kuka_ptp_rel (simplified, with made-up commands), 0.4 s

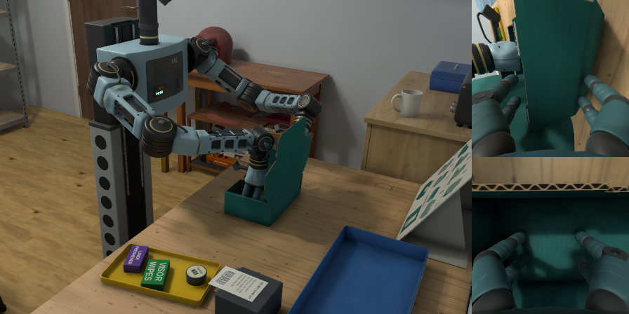R joints 67 18 -81 73 69 -84 -38, 518 -68 17, 0 0 -100, -3 100 0, 69, tips 18 -43 131, 19 43 131, -19 43 131, -19 -43 131. L joints 44 26 -35 77 85 -81 -63, 548 77 111, 2 -73 -68, -1 68 -73, 92, tips 19 55 130, 19 -52 131, -19 -54 130, -19 52 131. Torso joints 639. Base. Camera 1129 -1275 798, -45 79 -42, 86 51 3

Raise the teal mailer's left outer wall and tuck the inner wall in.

R: PTP_REL {A1 -0.02, A2 0.07, A3 0.01, A4 0.09, A5 -0.01, A6 0.01, A7 0.02}
R: GRIP(76.8)
R: SET_index({index_x 0.0, index_y 1.6, index_z -1.5})
L: PTP_REL {A1 -2.64, A2 -0.45, A3 3.39, A4 -1.47, A5 4.66, A6 1.04, A7 -4.49}
L: GRIP(89.5)
L: SET_thumb({thumb_x 0.0, thumb_y -5.0, thumb_z 0.6})
L: SET_index({index_x 0.0, index_y 5.5, index_z 2.1})
L: SET_middle({middle_x 0.0, middle_y 11.8, middle_z 4.6})
L: SET_ring({ring_x 0.0, ring_y -12.7, ring_z 4.0})
